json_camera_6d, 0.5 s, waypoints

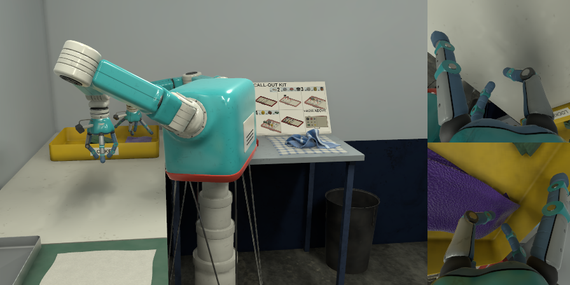R -397 -55 2157, -7 82 57, 19 -55 82, 19, tips 0 -17 123, 93 0 111, 0 15 122, -93 0 112. L -364 40 1431, 1 96 26, -97 7 -23, 24, tips 0 19 123, 92 0 112, 0 -19 123, -95 0 109. Base. Camera 573, 0 -97 -26
{"right": {"position": [-0.397, -0.055, 2.157], "rotation": [-0.979, -0.168, 0.117, 0.191, -0.547, 0.815], "gripper": 0.019, "thumb": [0.000, -0.017, 0.123], "index": [0.093, 0.000, 0.111], "middle": [0.000, 0.015, 0.122], "ring": [-0.093, 0.000, 0.112]}, "left": {"position": [-0.364, 0.040, 1.431], "rotation": [0.244, 0.254, -0.936, -0.970, 0.071, -0.233], "gripper": 0.024, "thumb": [0.000, 0.019, 0.123], "index": [0.092, 0.000, 0.112], "middle": [0.000, -0.019, 0.123], "ring": [-0.095, 0.000, 0.109]}, "base": [0.000, 0.000, 0.000]}

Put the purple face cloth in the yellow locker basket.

{"right": {"position": [-0.395, -0.057, 2.163], "rotation": [-0.979, -0.168, 0.117, 0.191, -0.547, 0.815], "gripper": 0.036, "thumb": [0.000, -0.025, 0.123], "index": [0.096, 0.000, 0.108], "middle": [0.000, 0.025, 0.123], "ring": [-0.095, 0.000, 0.110]}, "left": {"position": [-0.364, 0.040, 1.429], "rotation": [0.244, 0.254, -0.936, -0.970, 0.071, -0.233], "gripper": 0.024, "thumb": [0.000, 0.018, 0.123], "index": [0.096, 0.000, 0.108], "middle": [0.000, -0.019, 0.123], "ring": [-0.096, 0.000, 0.109]}, "base": [0.000, 0.000, 0.000]}
